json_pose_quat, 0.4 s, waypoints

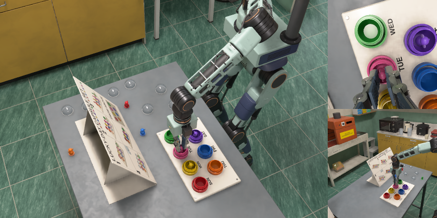R 533 329 864, -1 0 -100, -100 0 1, 14. Base. Camera 955 1077 2160, -26 -57 -78, -90 43 0
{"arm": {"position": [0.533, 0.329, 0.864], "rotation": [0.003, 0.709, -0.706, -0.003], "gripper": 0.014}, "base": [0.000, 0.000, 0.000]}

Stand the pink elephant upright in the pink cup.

{"arm": {"position": [0.532, 0.329, 0.863], "rotation": [0.003, 0.712, -0.703, -0.003], "gripper": 0.032}}
